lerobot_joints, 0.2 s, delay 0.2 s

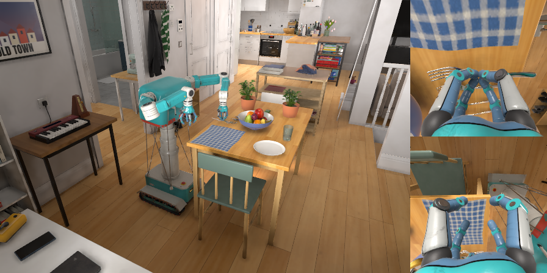R joints 85 67 -55 124 105 -100 -59, 372 -223 197, 0 0 -100, -73 68 0, 55, tips 0 -34 123, 34 0 123, 0 34 123, -34 0 123. L joints 79 68 -79 121 -93 77 -64, 401 248 49, 1 -1 -100, -69 -73 0, 4, tips 0 9 121, 9 0 121, 0 -9 121, -9 0 121. Torso joints 328. Base. Camera 1305 -1604 931, -45 77 -45, 87 50 -1
{"right_j1.pos": 84.6, "right_j2.pos": 67.2, "right_j3.pos": -54.8, "right_j4.pos": 124.1, "right_j5.pos": 105.0, "right_j6.pos": -99.7, "right_j7.pos": -59.5, "right_grip.pos": 44, "right_thumb_x.pos": 0.0, "right_thumb_y.pos": -34.3, "right_thumb_z.pos": 123.2, "right_index_x.pos": 34.2, "right_index_y.pos": 0.0, "right_index_z.pos": 123.0, "right_middle_x.pos": 0.0, "right_middle_y.pos": 34.2, "right_middle_z.pos": 123.0, "right_ring_x.pos": -34.2, "right_ring_y.pos": 0.0, "right_ring_z.pos": 123.0, "left_j1.pos": 79.3, "left_j2.pos": 68.4, "left_j3.pos": -79.0, "left_j4.pos": 121.1, "left_j5.pos": -92.8, "left_j6.pos": 77.5, "left_j7.pos": -63.8, "left_grip.pos": 3, "left_thumb_x.pos": 0.0, "left_thumb_y.pos": 8.7, "left_thumb_z.pos": 121.2, "left_index_x.pos": 8.5, "left_index_y.pos": 0.0, "left_index_z.pos": 121.4, "left_middle_x.pos": 0.0, "left_middle_y.pos": -8.8, "left_middle_z.pos": 121.3, "left_ring_x.pos": -9.2, "left_ring_y.pos": 0.0, "left_ring_z.pos": 121.4, "t1.pos": 327.8, "forward.pos": 0.0, "left.pos": 0.0, "turn_left.pos": 0.0}

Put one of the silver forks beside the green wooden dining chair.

{"right_j1.pos": 84.5, "right_j2.pos": 67.3, "right_j3.pos": -54.7, "right_j4.pos": 124.1, "right_j5.pos": 104.9, "right_j6.pos": -99.7, "right_j7.pos": -59.6, "right_grip.pos": 44, "right_thumb_x.pos": 0.0, "right_thumb_y.pos": -34.2, "right_thumb_z.pos": 123.2, "right_index_x.pos": 34.5, "right_index_y.pos": 0.0, "right_index_z.pos": 123.0, "right_middle_x.pos": 0.0, "right_middle_y.pos": 34.5, "right_middle_z.pos": 123.0, "right_ring_x.pos": -34.5, "right_ring_y.pos": 0.0, "right_ring_z.pos": 123.0, "left_j1.pos": 80.5, "left_j2.pos": 66.1, "left_j3.pos": -78.5, "left_j4.pos": 121.3, "left_j5.pos": -92.2, "left_j6.pos": 78.7, "left_j7.pos": -57.3, "left_grip.pos": 0, "left_thumb_x.pos": 0.0, "left_thumb_y.pos": 6.1, "left_thumb_z.pos": 119.8, "left_index_x.pos": 4.3, "left_index_y.pos": 0.0, "left_index_z.pos": 118.9, "left_middle_x.pos": 0.0, "left_middle_y.pos": -4.5, "left_middle_z.pos": 119.1, "left_ring_x.pos": -4.9, "left_ring_y.pos": 0.0, "left_ring_z.pos": 119.5, "t1.pos": 327.8, "forward.pos": 0.0, "left.pos": 0.0, "turn_left.pos": 0.0}
